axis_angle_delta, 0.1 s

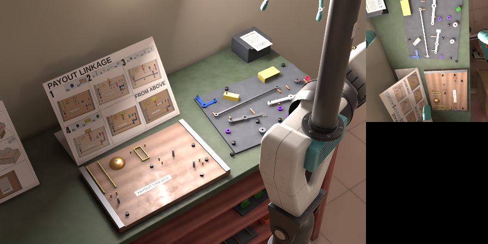R 347 -492 479, 22 1 -97, -54 83 -11, 175, tips 0 -96 200, 83 48 200, -83 48 200. Base. Camera -371 800 1395, 49 -53 -70, -76 -65 -4

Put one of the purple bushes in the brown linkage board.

position: -0.5 -3.1 -3.7; rotation: -0.17 -0.08 0.98 14.8; middle: 0.0 0.0 0.0
base: 0.0 0.0 0.0
